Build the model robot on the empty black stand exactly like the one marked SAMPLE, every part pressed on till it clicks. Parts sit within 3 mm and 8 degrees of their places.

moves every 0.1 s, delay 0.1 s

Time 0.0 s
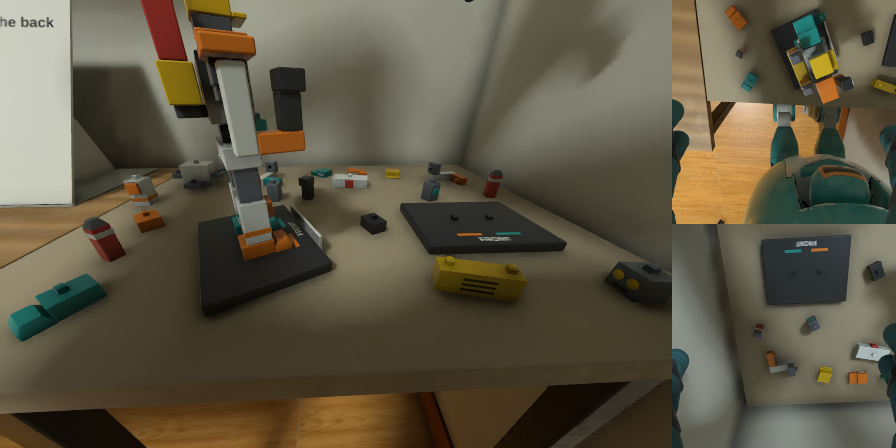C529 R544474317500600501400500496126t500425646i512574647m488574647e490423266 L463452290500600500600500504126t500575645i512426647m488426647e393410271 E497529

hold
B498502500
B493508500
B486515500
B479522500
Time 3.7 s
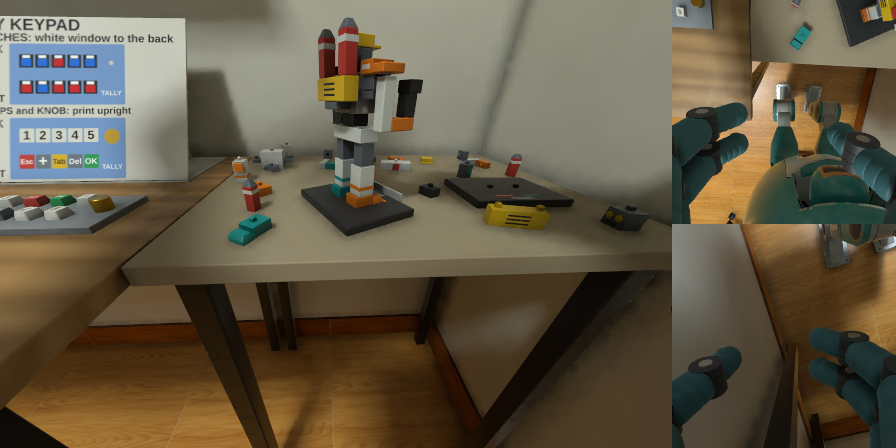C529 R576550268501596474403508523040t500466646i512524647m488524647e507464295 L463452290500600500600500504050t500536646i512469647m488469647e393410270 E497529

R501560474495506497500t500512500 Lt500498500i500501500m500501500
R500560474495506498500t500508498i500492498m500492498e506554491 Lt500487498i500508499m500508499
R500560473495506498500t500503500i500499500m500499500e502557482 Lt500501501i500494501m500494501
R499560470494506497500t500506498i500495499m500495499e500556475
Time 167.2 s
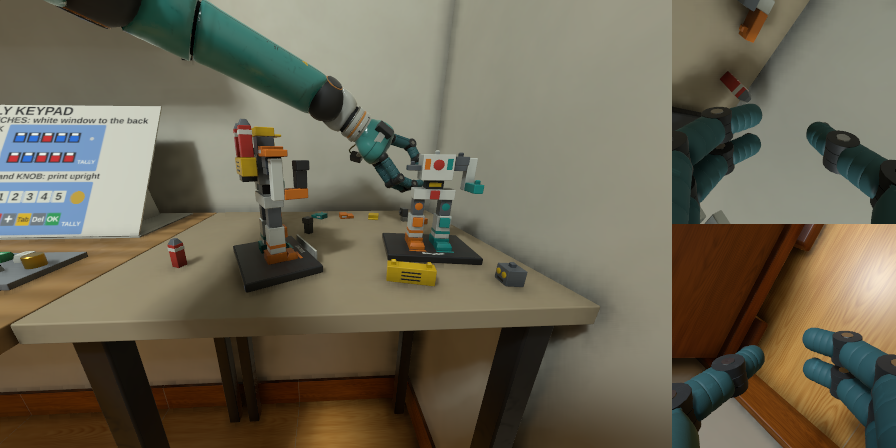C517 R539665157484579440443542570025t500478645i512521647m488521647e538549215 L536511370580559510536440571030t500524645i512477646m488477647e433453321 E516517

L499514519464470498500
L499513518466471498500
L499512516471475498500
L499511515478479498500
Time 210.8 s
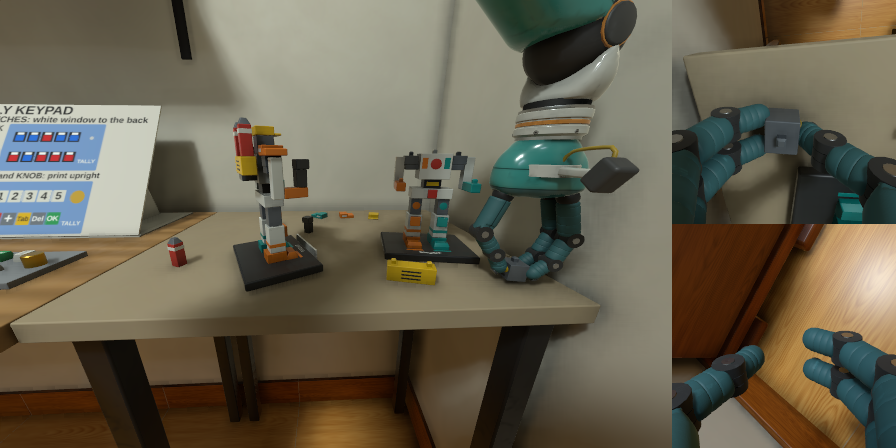C517 R539665157484579440443542571025t500478645i512521647m488521647e538549216 L550530313499600501400499509016t500516645i512483646m488482646e489432295 E516517

L500458499500504500500
L499453500500511500500
L499459501500523500500
L499473502500536501500
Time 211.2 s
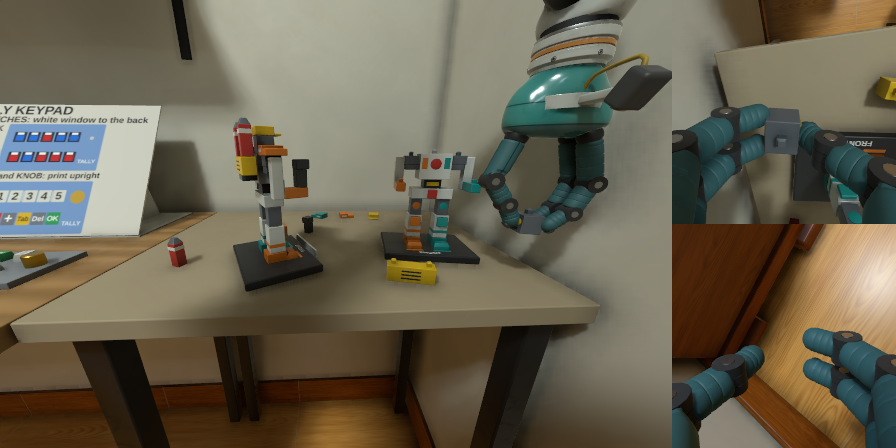C517 R539665157484579440443542571025t500478645i512521647m488521647e538549216 L550514313500600501401499517016t500516645i512483646m488482646e485424294 E516517

L498483503500545501500
L497487504500547501500
L497487505500548501500
L496487506500548500500
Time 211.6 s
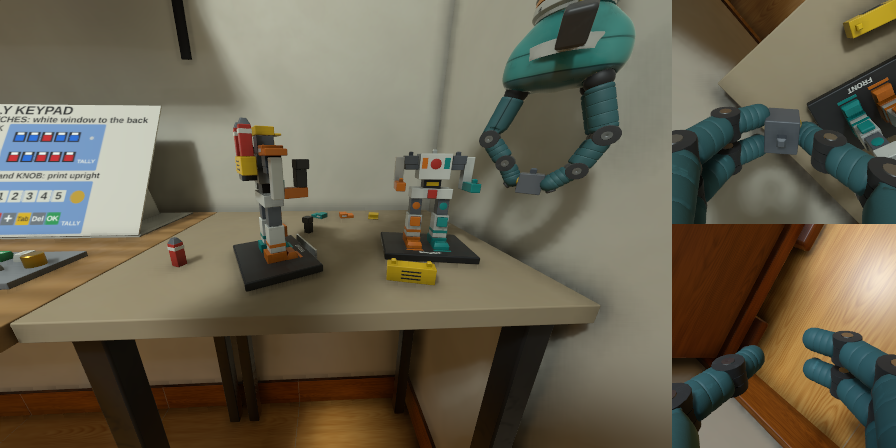C517 R539665157484579440443542570025t500478645i512521647m488521647e538549216 L549503314499600501437499578016t500515645i512483646m488482646e479424298 E516517

L495488506500547500500
L495489507500547501500
L495490508500548501500e493504507
L494490508500548501500e492503506
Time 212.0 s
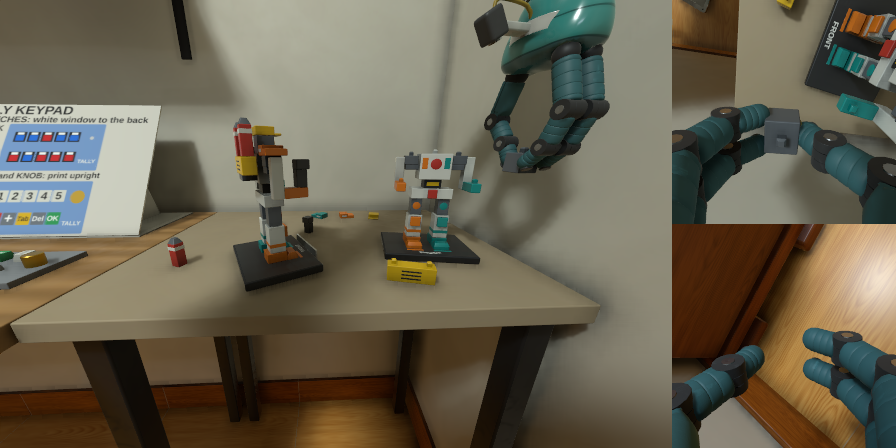C517 R539665157484579440443542571025t500478645i512521647m488521647e538549215 L548498317500600501505499600016t500515645i512483646m488482646e475426302 E516517

L493491508500547501500e492505507
L493492510500548501500e491507508
L494492510500548500500e492505507
L493493510500547500500
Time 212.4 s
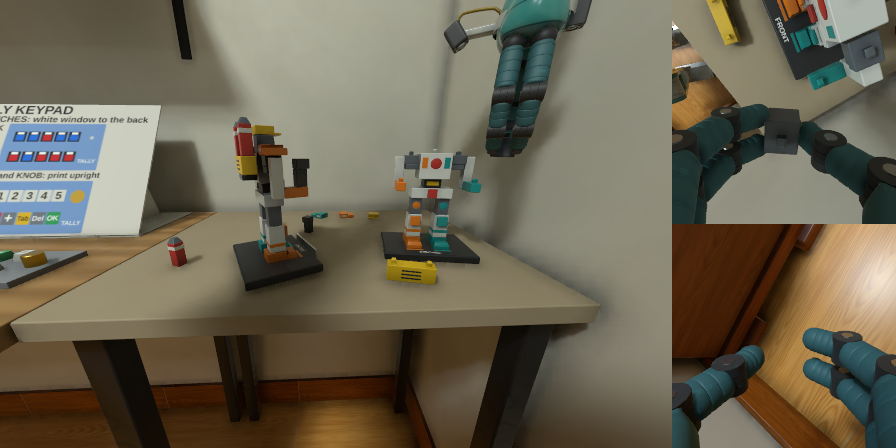C517 R539665157484579440443542571025t500478645i512521647m488521647e538549216 L545494321500600501570500571016t500515645i512483646m488482646e472428305 E516517

L492493510500547500500
L492494510500548501500
L493494511501548501500
L493494510501547501500
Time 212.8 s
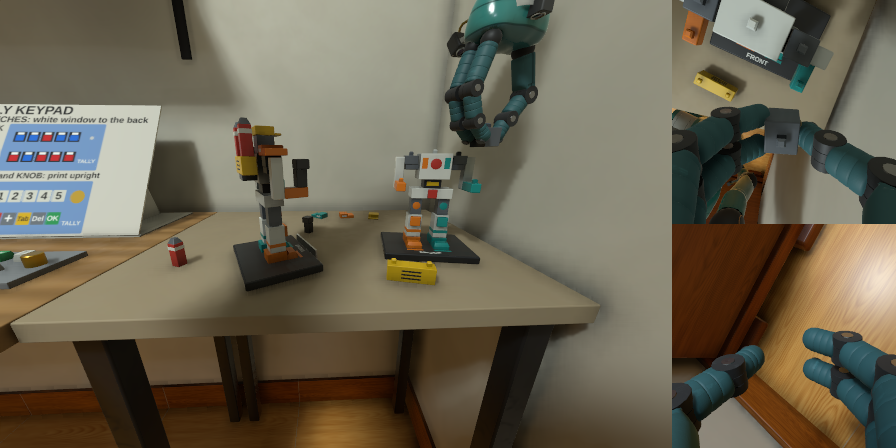C517 R539665157484579440443542570025t500478645i512521647m488521647e538549216 L541491326500600501600500507016t500515645i512483646m488482646e468431308 E516517

L492494510500548501500
L492494511500548501500
L493494511500548500500e496501503
L493495510500548500500
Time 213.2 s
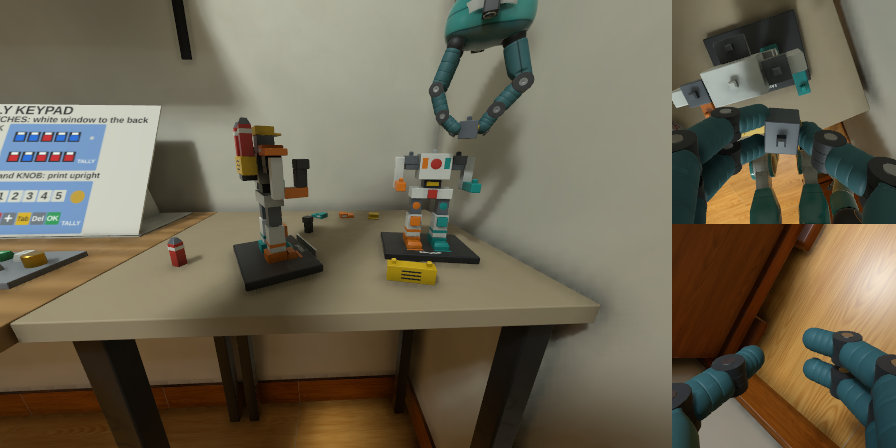C517 R539665157484579440443542571025t500478645i512521647m488521647e538549216 L538489330500600501585501447016t500515645i512483646m488482646e466433310 E516517

L492495510500547501500
L492497511500546501500
L493498511500541501500
L492501511500535501500
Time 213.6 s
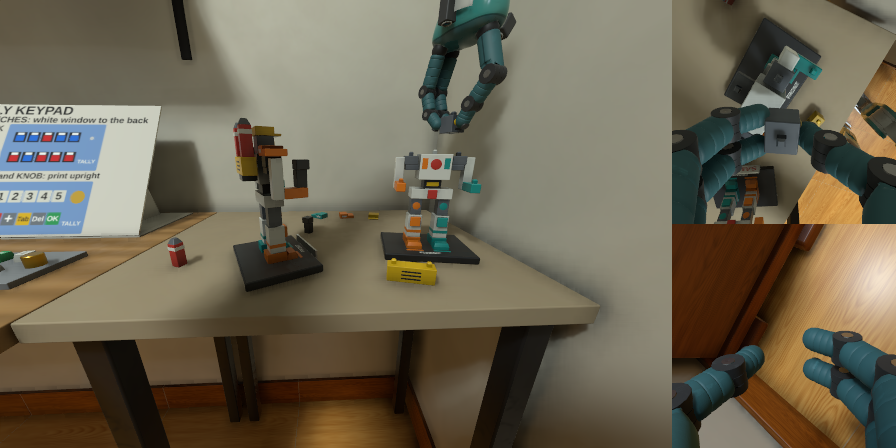C517 R539665157484579440443542571025t500478645i512521647m488521647e538549216 L535487335500600501522501402016t500515645i512483646m488482646e464435312 E516517

L493505509500526500500
L496510505500515500500
L499510502501507500500
L500506501
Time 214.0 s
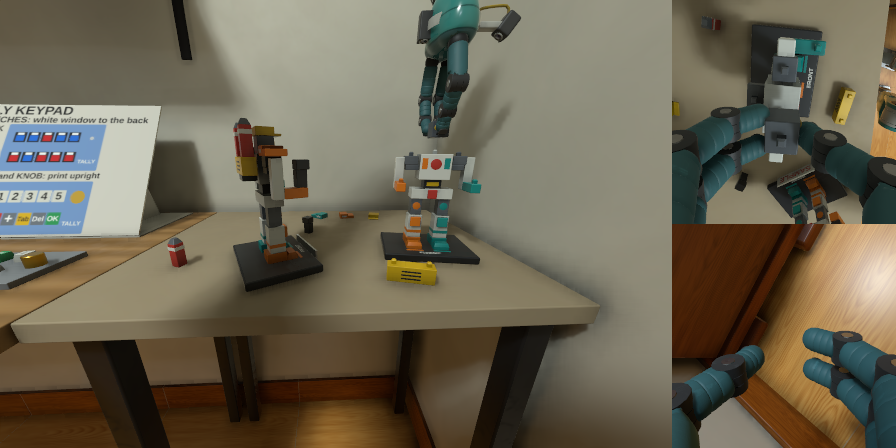C517 R539665157484579440443542571025t500478645i512521647m488521647e538549216 L532489338500600501488501401016t500515645i512483646m488482646e462438314 E516517

L500501500500500500500
hold
hold
L500502500
L500504501501501500500
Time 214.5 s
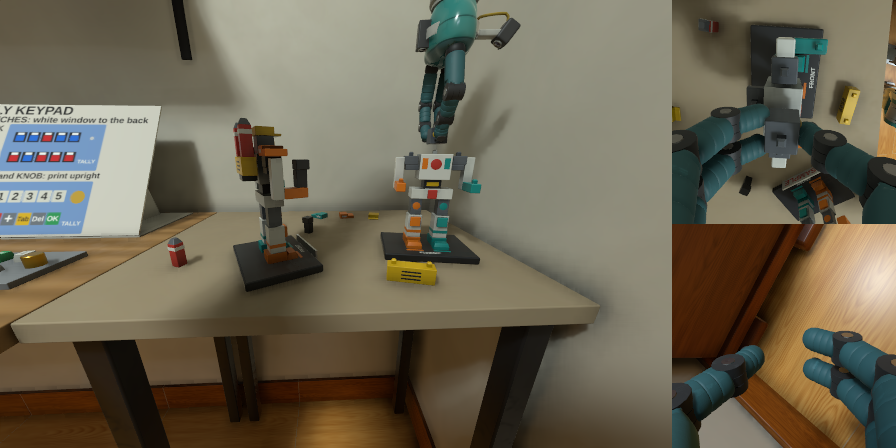C517 R539665157484579440443542571025t500478645i512521647m488521647e538549216 L532490338500600501488501401016t500515645i512483646m488482646e462438314 E516517

L500506501
L500507500
L500507500
L500508500
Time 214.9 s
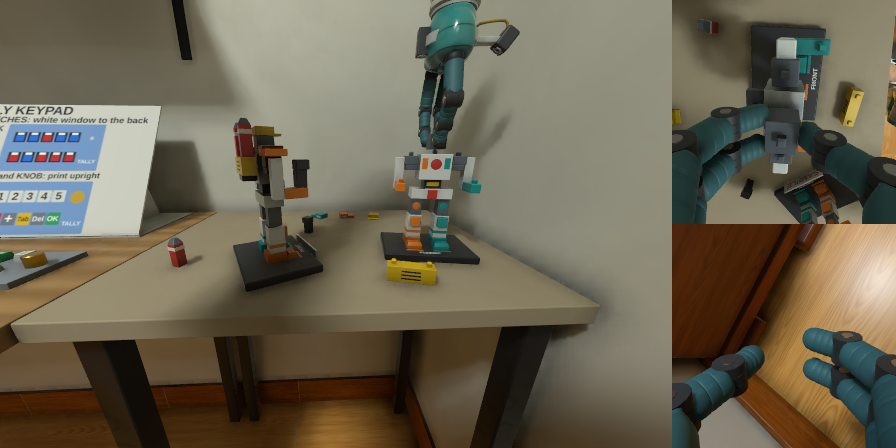C517 R539665157484579440443542571025t500478645i512521647m488521647e538549216 L532493338500600502487502401016t500515645i512483646m488482646e462440314 E516517

L500510500
L499513500
L499515501t500478490i500520492m500519492
L500514501t500476488m500520492
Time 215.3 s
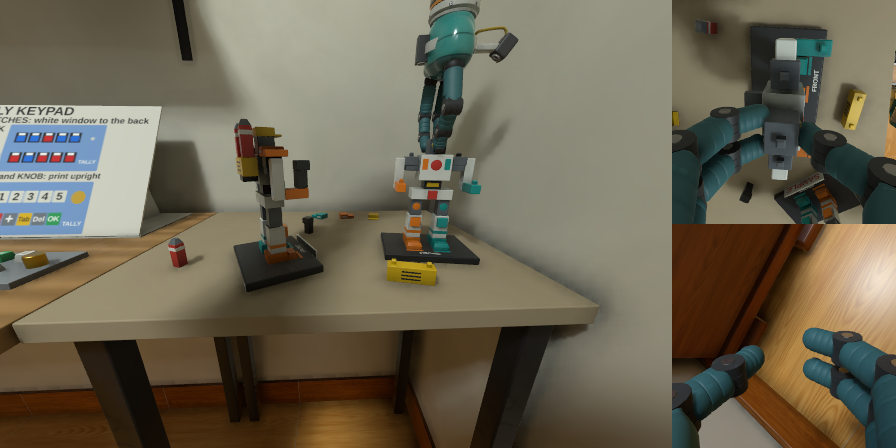C517 R539665157484579440443542571025t500478645i512521647m488521647e538549216 L532494339500600503487503401015t500515644i512482646m488482646e461440315 E516517

L500514500t500474486i500522491m500521491
L500513500t500473486i500523491m500522492
L499507501t500473485i500523490m500523491
L499500500i500524490
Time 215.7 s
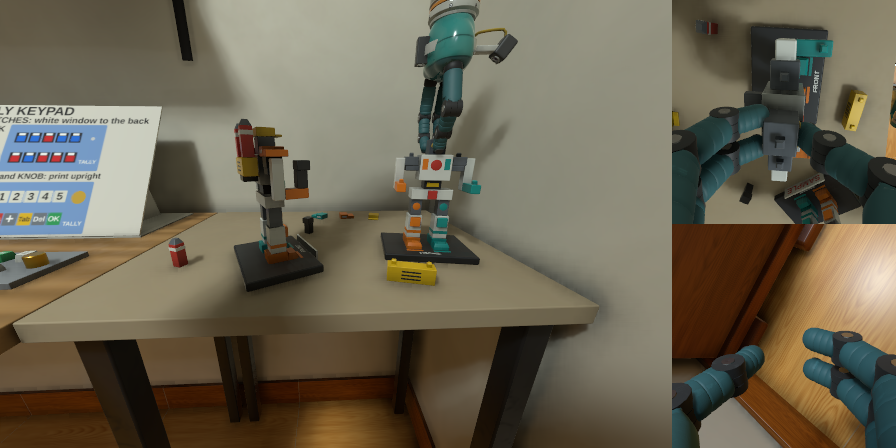C517 R539665157484579440443542571025t500478645i512521647m488521647e538549216 L532494339500600503487503401015t500515644i512482646m488482646e461440315 E516517

L500500500499500501500
L500500500
hold
hold
L500498500
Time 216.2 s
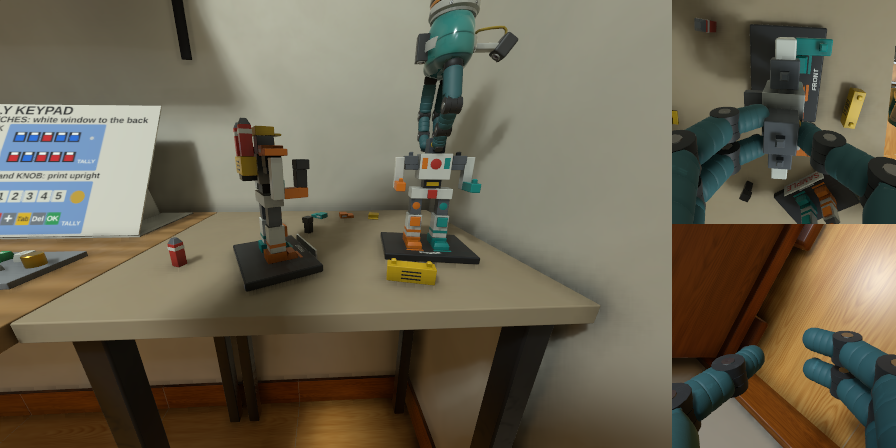C517 R539665157484579440443542571025t500478645i512521647m488521647e538549216 L532494339499600502487502401015t500515644i512482646m488482646e462440314 E516517

L500496500
L500495500
hold
hold
hold
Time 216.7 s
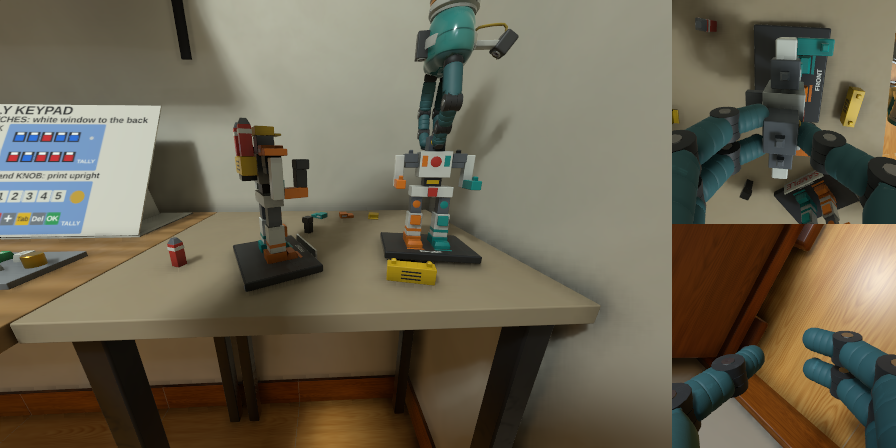C517 R539665157484579440443542571025t500478645i512521647m488521647e538549216 L532493339499600502487502401015t500515644i512482646m488482646e462440314 E516517

hold
hold
Lt500474486i500523490
L500500499t500486494i500512496m500512496
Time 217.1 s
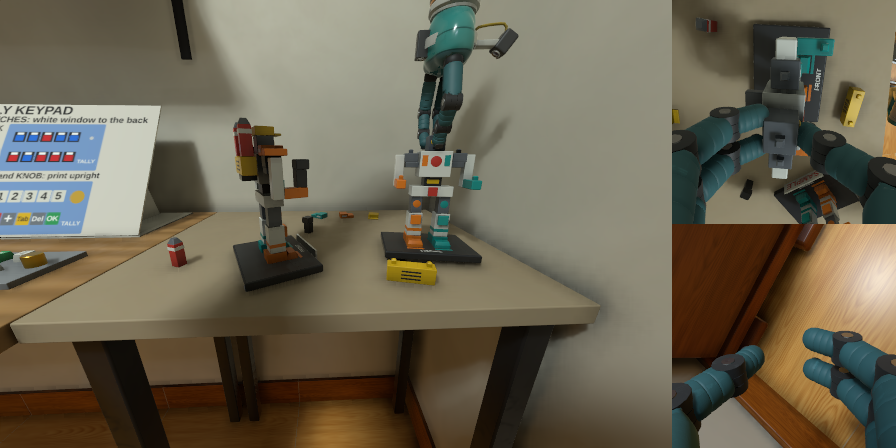C517 R539665157484579440443542571025t500478645i512521647m488521647e538549216 L532493339499600502487502401015t500515644i512482646m488482646e462440314 E516517

L500502499t500499500i500501500m500501500
L500502500t500501500i500499500m500499500
Lt500502500i500497500m500497500
L500497501t500503499i500496499m500496499
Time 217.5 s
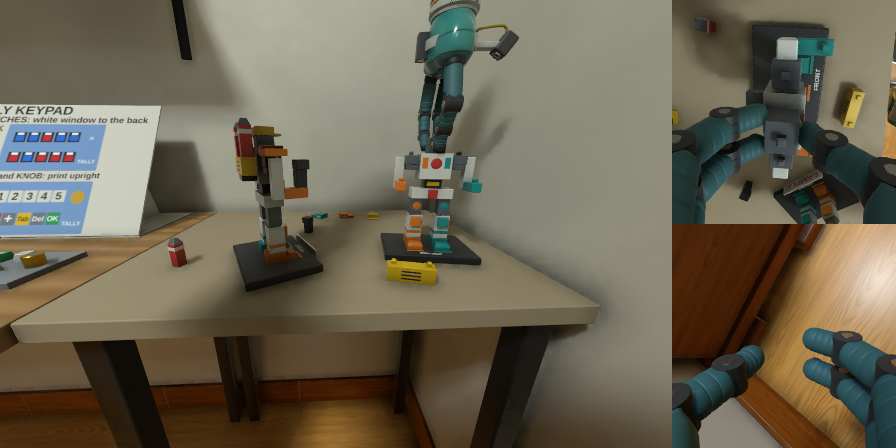C517 R539665157484579440443542571025t500478645i512521647m488521647e538549216 L532494338500600502487502401019t500517645i512481647m488481647e462440314 E516517

L500490500t500505500i500495500m500495500
L496481502t500506500m500497500
L489474505500502500500t500506500
L477485510499505500500t500499500i500502500m500501500e481489501
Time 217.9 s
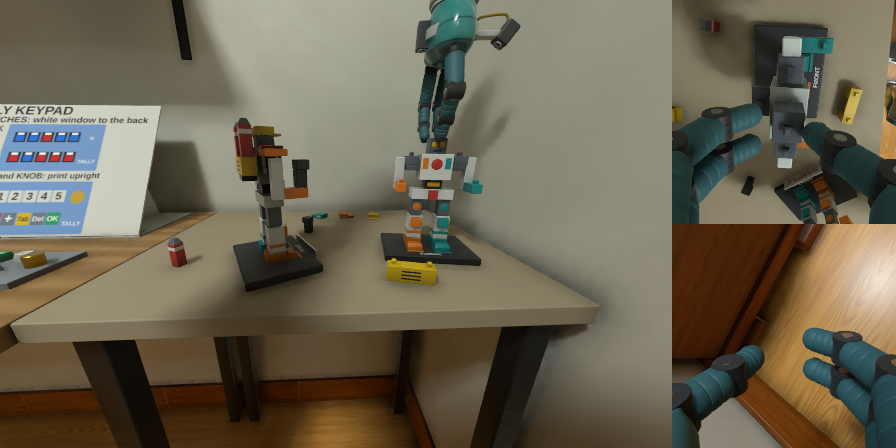C517 R539665157484579440443542571025t500478645i512521647m488521647e538549216 L531488339499600502486502401030t500523645i512476647m488477646e460437314 E516517

L463509515499508501500t500492499i500506499m500505499e467503509
L455528520499511501500t500498500i500503500m500502500e456514512
L454535520499512500500t500492498i500508498m500508498
L455534519499512500500t500503501i500499501m500499501
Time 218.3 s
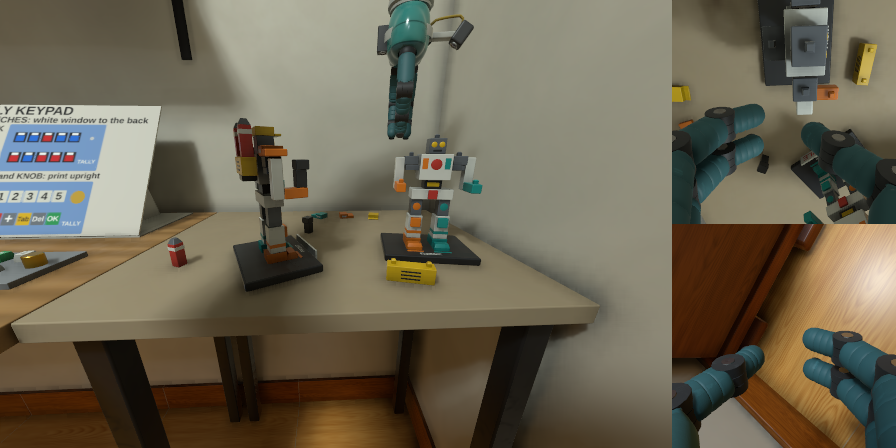C517 R539665157484579440443542571025t500478645i512521647m488521647e538549215 L515493346499600501473501404023t500520645i512480646m488479646e444440318 E516517

L455535519499512500500
L456534519499512500500i500496501
L457534519500511500500
L460531517500510500500
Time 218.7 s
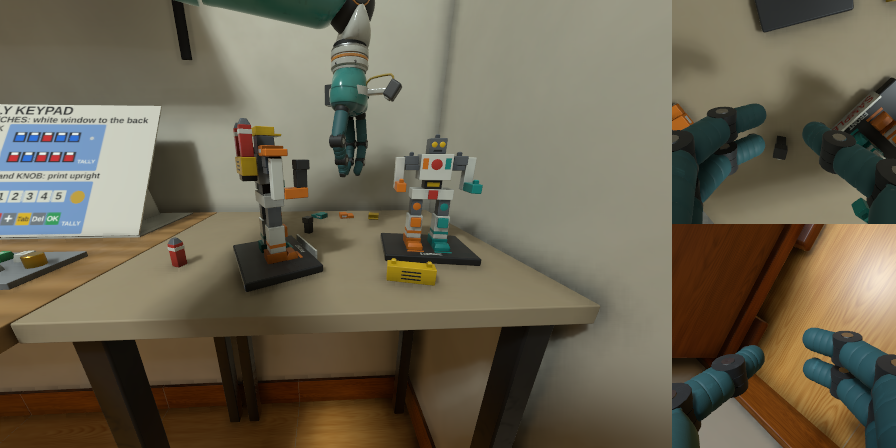C517 R539665157484579440443542570025t500478645i512521647m488521647e538549215 L498506353500600500458500409025t500522645i512480647m488479647e431447319 E516517

L466526514499508500500
L474520511500506501500e485506498
L482514508
L490507505
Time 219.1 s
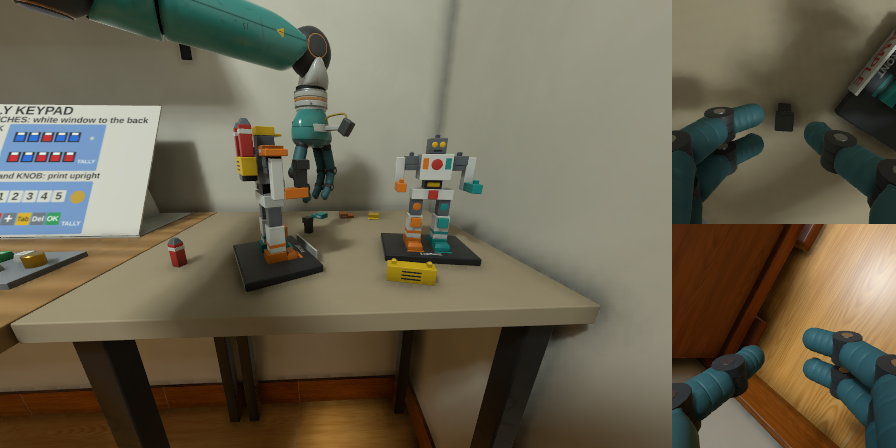C517 R539665157484579440443542571025t500478645i512521647m488521647e538549215 L482519360499600500446499416026t500522645i512479647m488479647e420452319 E516517

L495504502
hold
hold
hold
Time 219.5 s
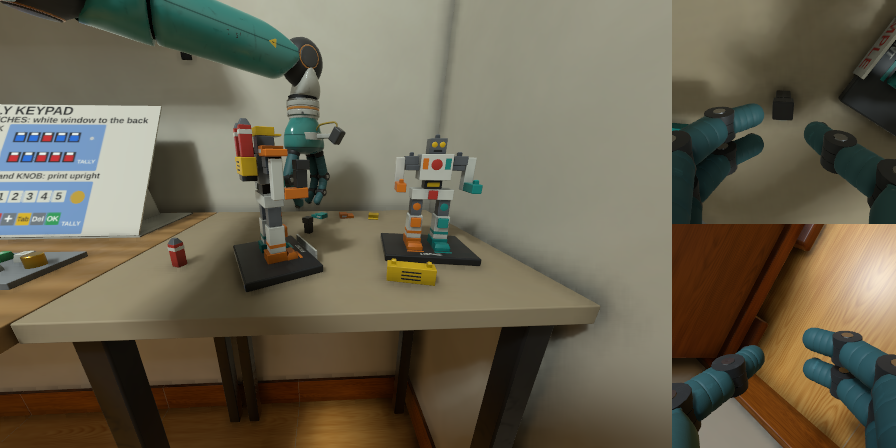C517 R539665157484579440443542571025t500478645i512521647m488521647e538549215 L479520361499600500446499416027t500522645i512479647m488479647e419453319 E516517

hold
hold
L501500500
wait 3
L500507500
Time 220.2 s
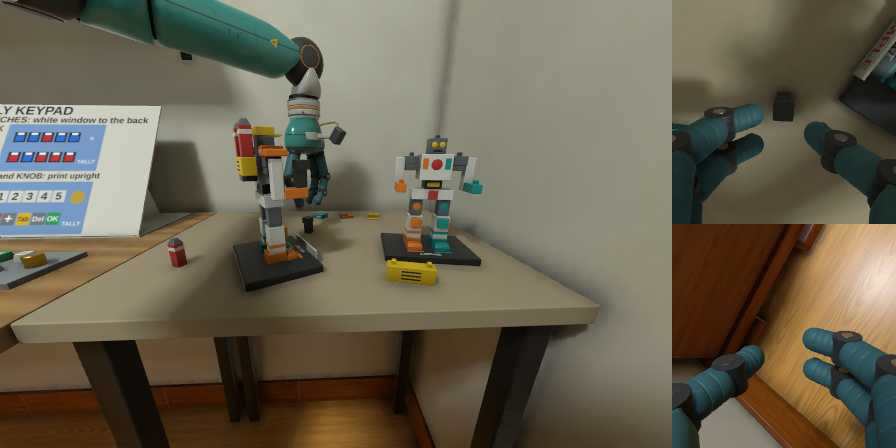C517 R539665157484579440443542571025t500478645i512521647m488521647e538549215 L480520361499600500446499416027t500522645i512479647m488479647e419453319 E516517

L500515500
L500520500
L500518500
L500514500
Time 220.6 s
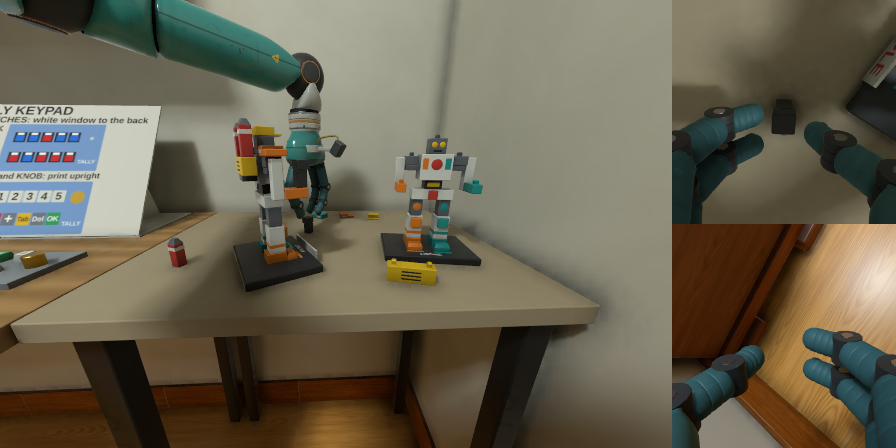C517 R539665157484579440443542570025t500478645i512521647m488521647e538549215 L480527361499600500447499416027t500522645i512479647m488479647e420457319 E516517

L500509500
L500505500
hold
hold
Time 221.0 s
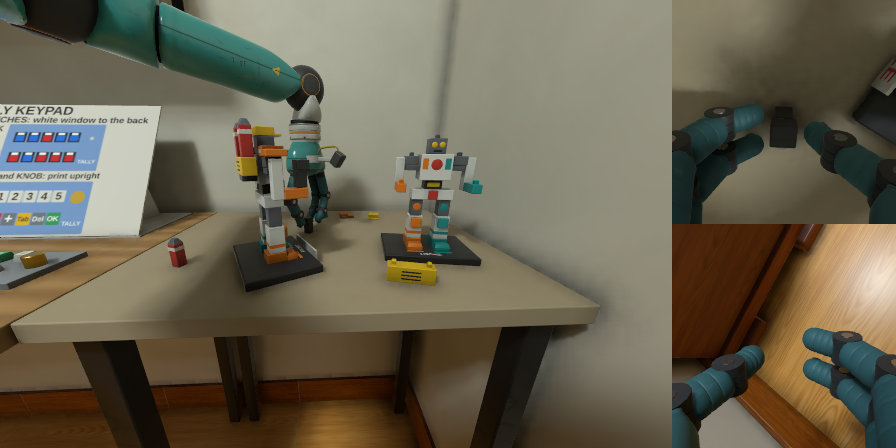C517 R539665157484579440443542571025t500478645i512521647m488521647e538549215 L480530361499600500447499416027t500522645i512479647m488479647e420458319 E516517

Lt500496500i500505500m500505500
Lt500490500
Lt500495500i500505500m500506500
Lt500495500i500506500m500506500
Lt500499500i500506500m500506500
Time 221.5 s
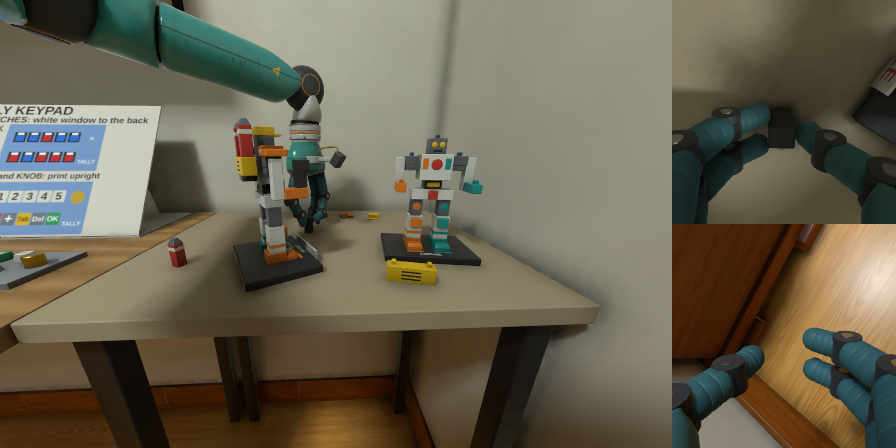C517 R539665157484579440443542571025t500478645i512521647m488521647e538549215 L480530361499600500446499416015t500516646i512484647m488484647e420458319 E516517

Lt500498499i500501499m500502499
Lt500494497i500502498m500503498
Lt500490496i500504498m500505498
Lt500490496i500506498m500506497
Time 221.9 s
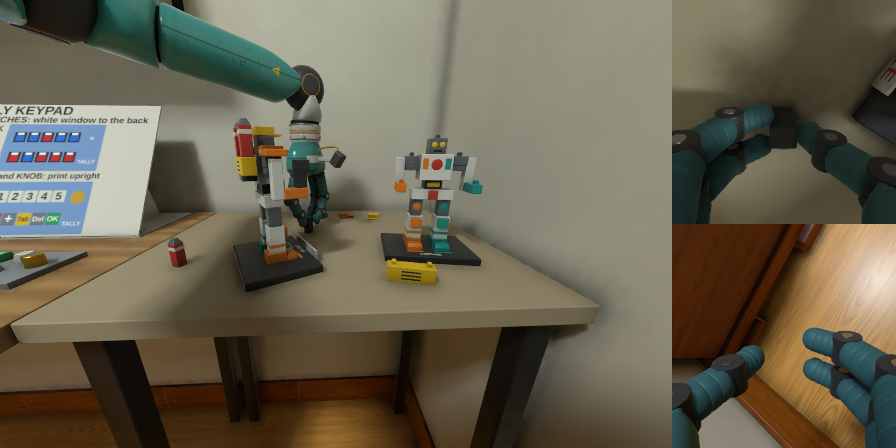C517 R539665157484579440443542571025t500478645i512521647m488521647e538549215 L480530361499600500446499416013t500515645i512485646m488485647e420458319 E516517

Lm500507497
Lt500494498
Li500501499m500509497
hold
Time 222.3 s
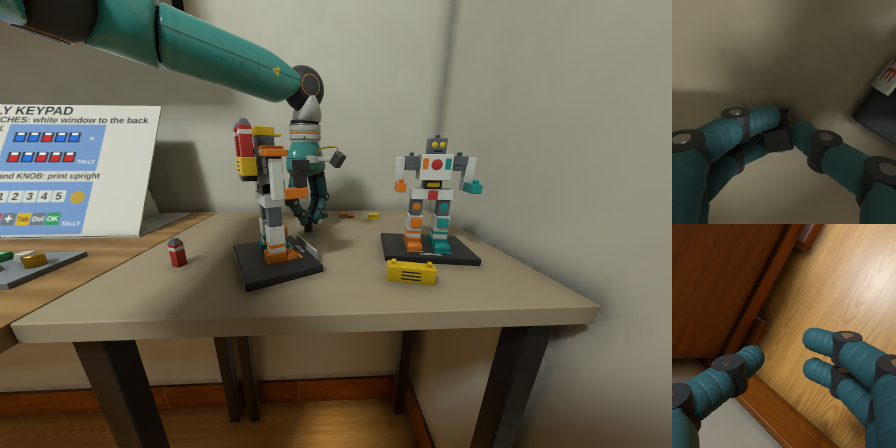C517 R539665157484579440443542571025t500478645i512521647m488521647e538549215 L480530361499600500446499416009t500513644i512490645m488484647e420458319 E516517

L500499500
L500493500
L500485500
L500475500
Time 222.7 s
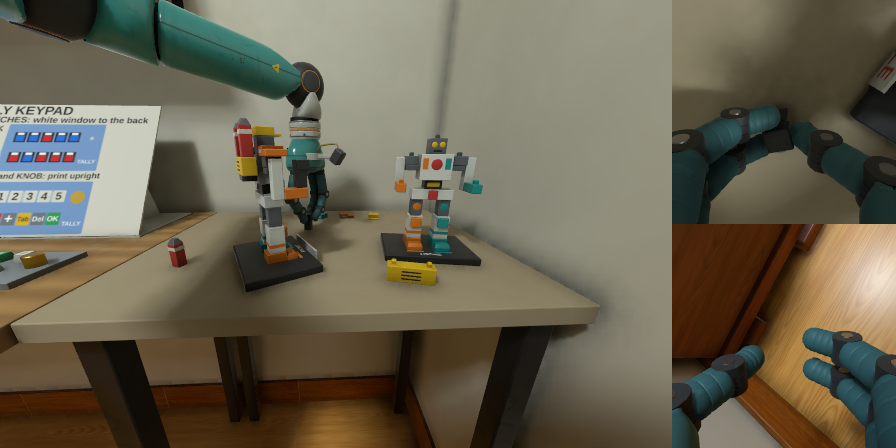C517 R539665157484579440443542571025t500478645i512521647m488521647e538549215 L480527361499600500446499416008t500512644i512489644m488485646e419456319 E516517

L502465499500498500500t500495498i500502500
L508459494500487501500
L515458488500473501500t500494498e511476498
L525465482500463502500m500508497e517477498
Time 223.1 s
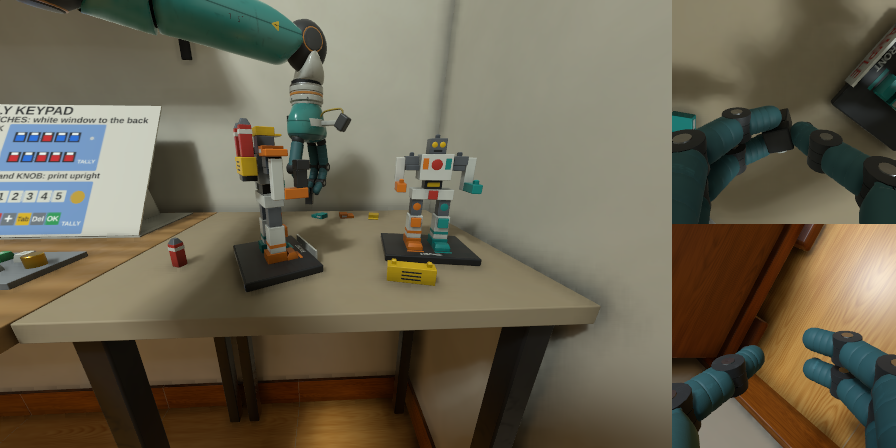C517 R539665157484579440443542570025t500478645i512521647m488521647e538549215 L483510358499600500465499406008t500513644i512490645m488485646e421448318 E516517

L531474478501458502500e523482500
L534480475501455502500e525485500
L535483475502455502500e528485499
L536485474502455502500e531485498
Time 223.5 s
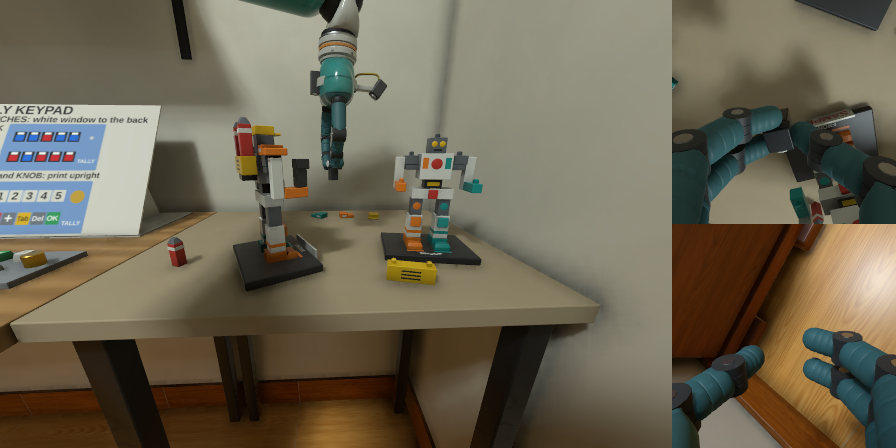C517 R539665157484579440443542571025t500478645i512521647m488521647e538549216 L497500348495600500530501405008t500513645i512490645m488485647e432440318 E516517

L536485474502455502500e531485496
L535486475503456501500e532485495
L533488476503460501500
L529494479502468501500
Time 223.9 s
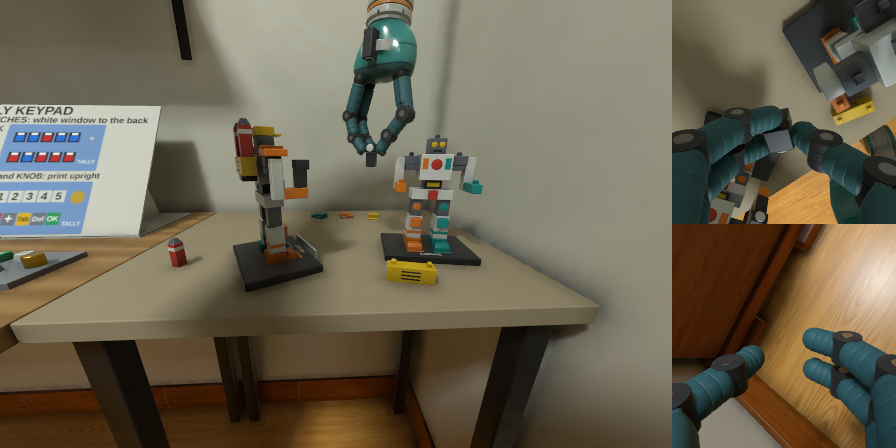C517 R539665157484579440443542571025t500478645i512521647m488521647e538549215 L513494337492600500581506442008t500513645i512491645m488485647e445434316 E516517

L524501482502476501500
L515508489501486500500
L506511496
L501508500500499500500
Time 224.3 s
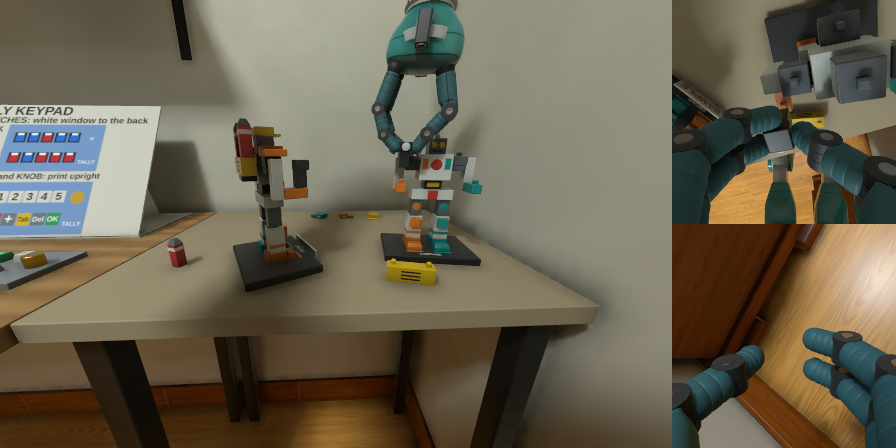C517 R539665157484579440443542571025t500478645i512521647m488521647e538549215 L520497332491600500593508463008t500513645i512491645m488485647e452434315 E516517

L500503500
Li500502499m500509497
hold
hold
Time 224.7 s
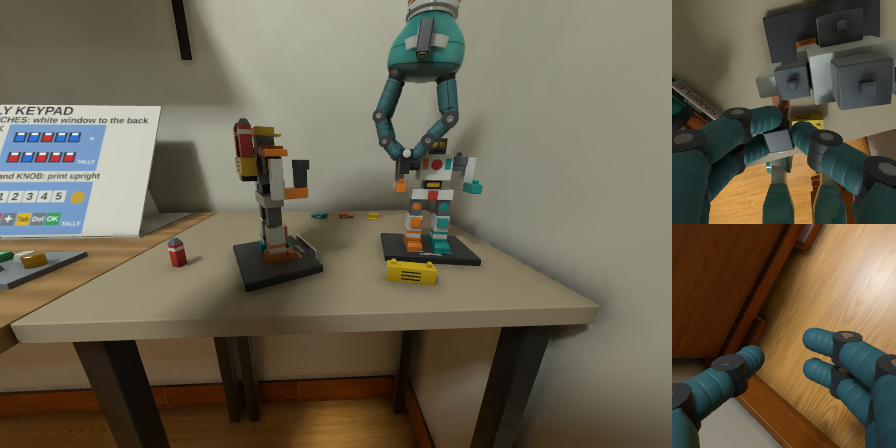C517 R539665157484579440443542571025t500478645i512521647m488521647e538549215 L520497332491600500593508463008t500513645i512491644m488485647e452435315 E516517

hold
L500502500500501499500
L499504501499503498500
L499505501
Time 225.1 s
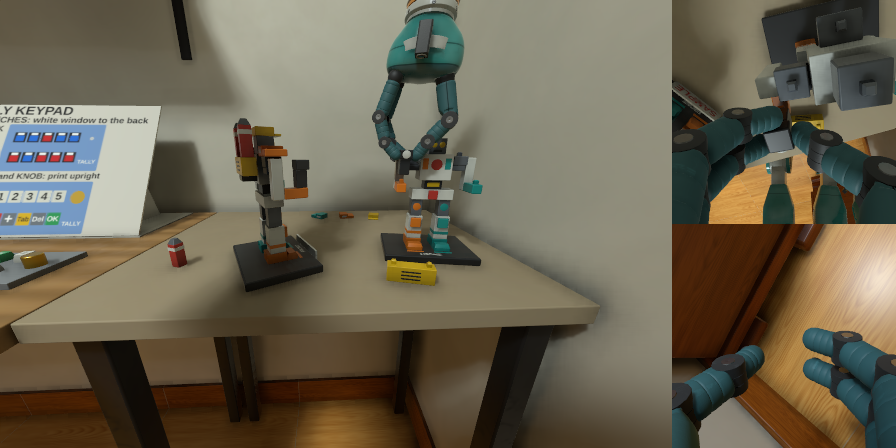C517 R539665157484579440443542571025t500478645i512521647m488521647e538549215 L520498332493600500592507461008t500513645i512491644m488485647e451435315 E516517

L500506500
L501507499
L500506500
L500503500
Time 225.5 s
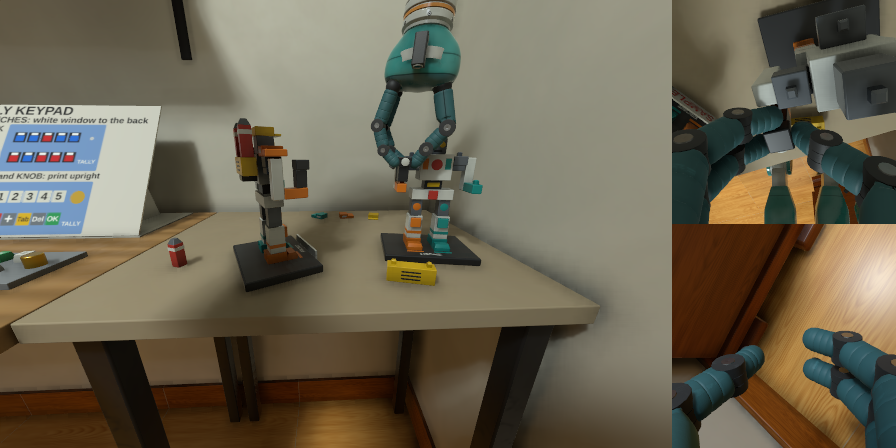C517 R539665157484579440443542571025t500478645i512521647m488521647e538549215 L520501332493600500592506461008t500513645i512491644m488485647e451437316 E516517

hold
hold
L500500500500501500500t500488495i500506498m500514495
L500502500500501499500t500482491i500510495m500519492
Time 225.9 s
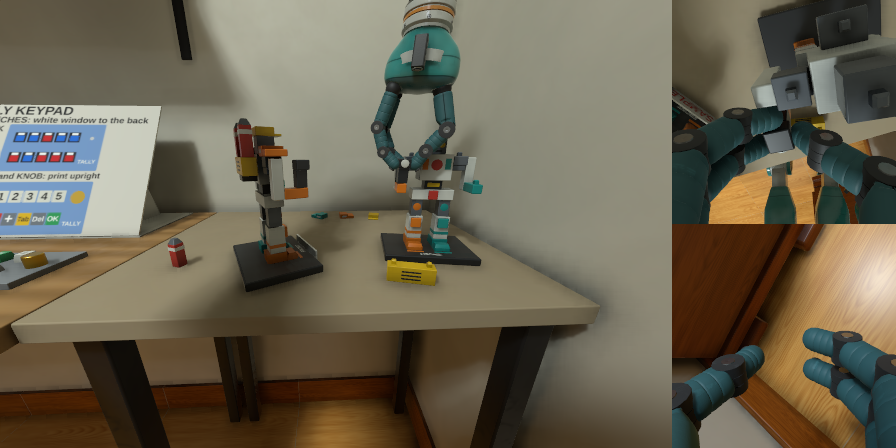C517 R539665157484579440443542571025t500478645i512521647m488521647e538549215 L520501332493600500591506460007t500512645i512491644m488485647e451437316 E516517

L497511499503501492500i500510495
L494519498506500486500t500483492i500508496m500520492
L495518498504500489500i500506498m500521492
L498515500501500495500m500522491
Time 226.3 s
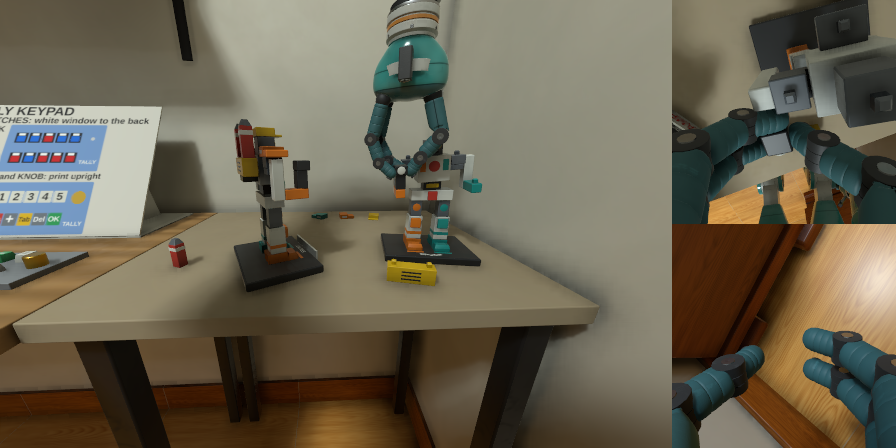C517 R539665157484579440443542571025t500478645i512521647m488521647e538549216 L519504331507600506591496459004t500511644i512495642m488484646e441438317 E516517

L500513501t500482491i500507498m500519493
L500511501499500501500
L503501503496500508500
L506492504494500514500
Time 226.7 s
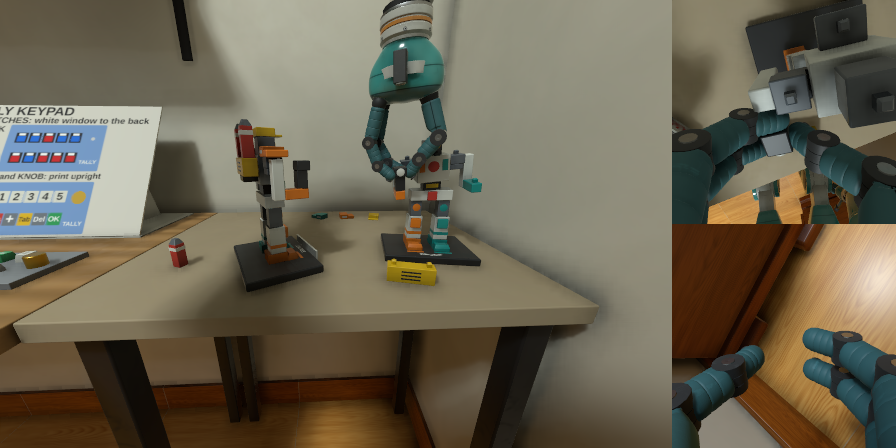C517 R539665157484579440443542571025t500478645i512521647m488521647e538549216 L519503331504600504592498460004t500510644i512495643m488484646e443437317 E516517

L505494502496500510500
L502498500
hold
L500499500500500500500t500488495i500503499m500515495
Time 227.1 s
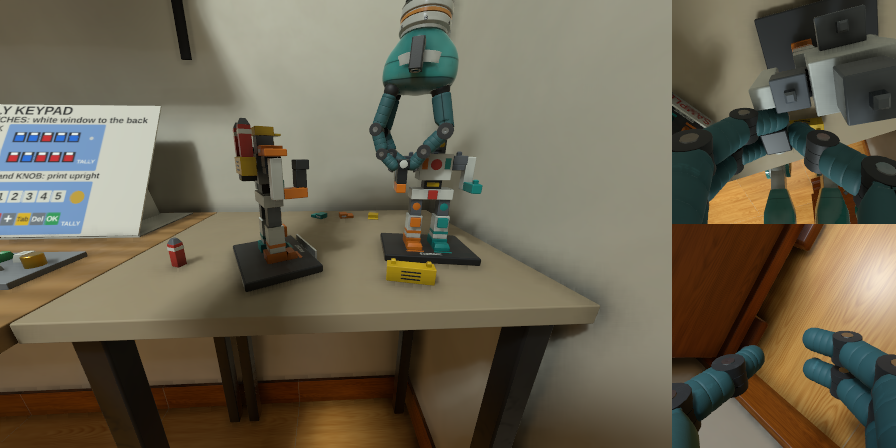C517 R539665157484579440443542571025t500478645i512521647m488521647e538549215 L520501332495600500591505460004t500510644i512495643m488484646e450437316 E516517

Lt500489496i500502499m500514496
Lt500490496
L500497500500500501500i500502499m500514496
L500494500499500502500t500491496i500501499m500513496
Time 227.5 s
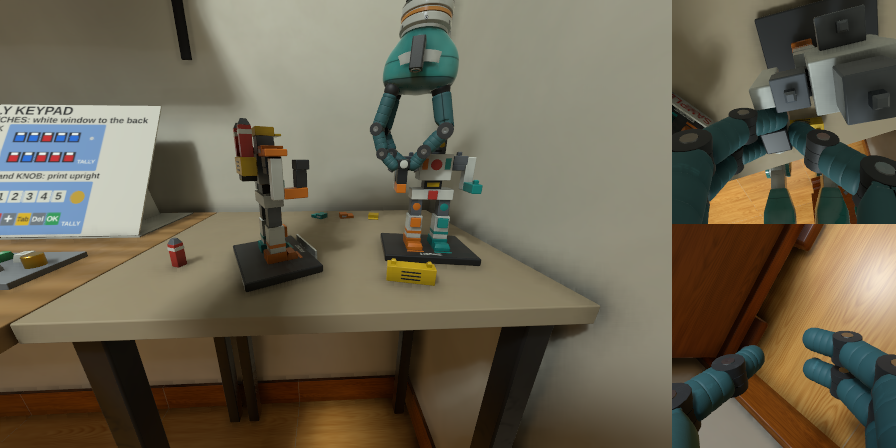C517 R539665157484579440443542571025t500478645i512521647m488521647e538549215 L520501332494600500591505460005t500511644i512494644m488483647e450437316 E516517

L501495500
Li500502499
L500498499t500490495
hold
hold
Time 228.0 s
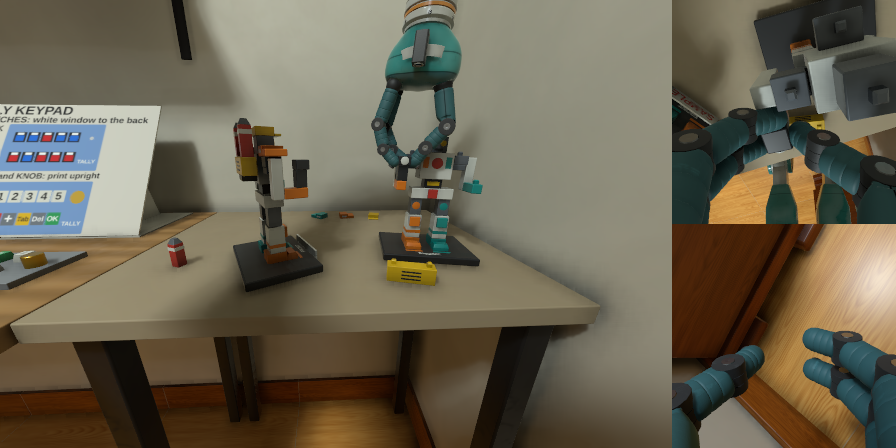C517 R539665157484579440443542571025t500478645i512521647m488521647e538549215 L520500331493600499591506460005t500511645i512494644m488483647e451437316 E516517

hold
L500498500t500491496i500501499m500512496
L500497500t500492496
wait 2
Lt500490496i500502499m500513496
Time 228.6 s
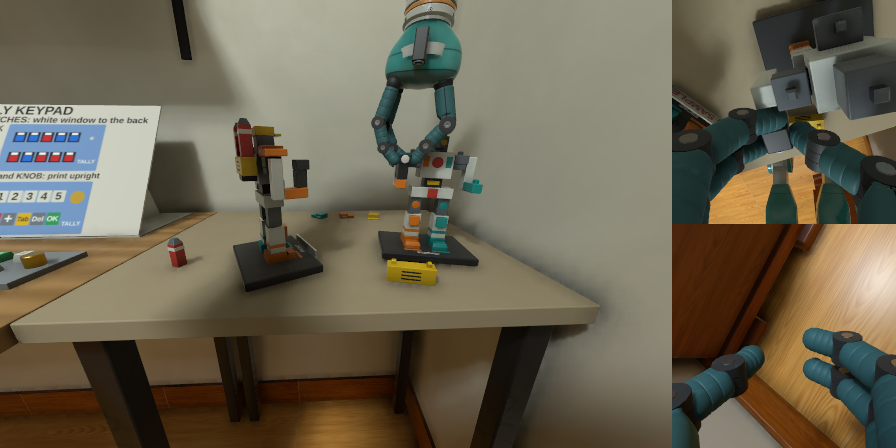C517 R539665157484579440443542570025t500478645i512521647m488521647e538549215 L520499331493600499591506460005t500512645i512494644m488484647e451436316 E516517

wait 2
L500502500e499498499
L500505500t500492497i500501499m500509497e500498499
L500505500t500498499i500501500m500503499
L501504501t500501500i500499500m500499500
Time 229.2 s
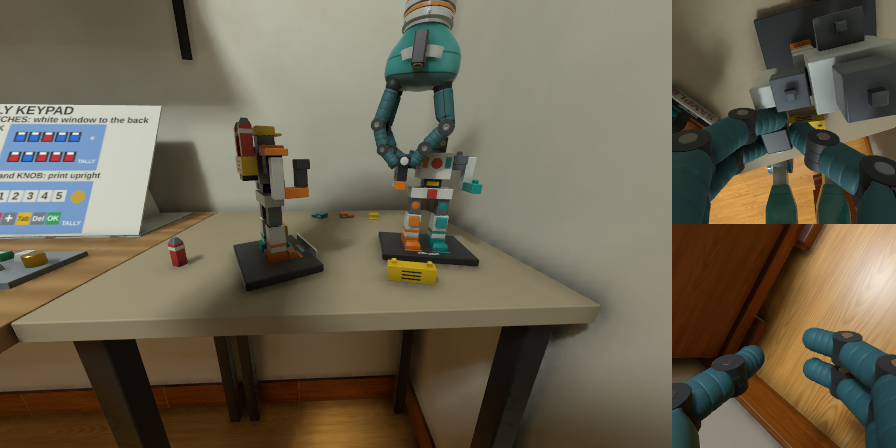C517 R539665157484579440443542570025t500478645i512521647m488521647e538549216 L520500331493600499591506460005t500511645i512494644m488483647e451436315 E516517

Lt500503500i500498500m500499500
L501501500t500504500i500497500m500498500
L502495500t500505500i500496500m500497499
L502487500t500509501i500488502m500495499
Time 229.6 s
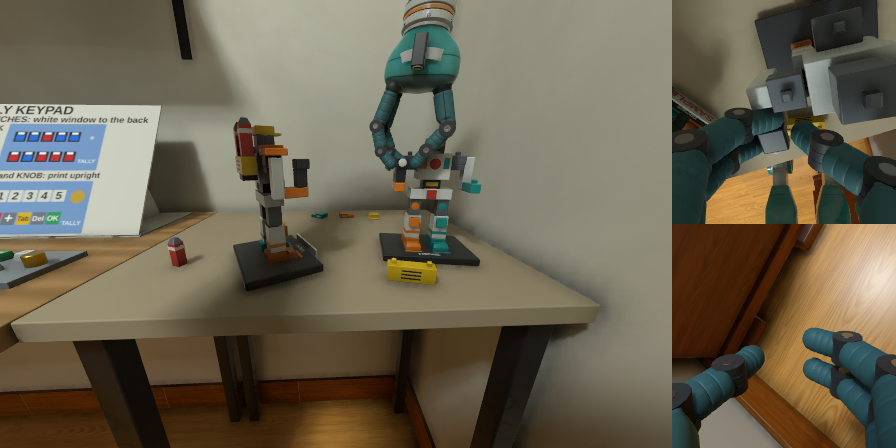C517 R539665157484579440443542570025t500478645i512521647m488521647e538549216 L520500332493600499591506460013t500515645i512490644m488479648e451435315 E516517

L501475499i500486502
L500469499i500486502m500497499
L499473500i500494501m500502500
L500481500t500501500i500499501m500503500
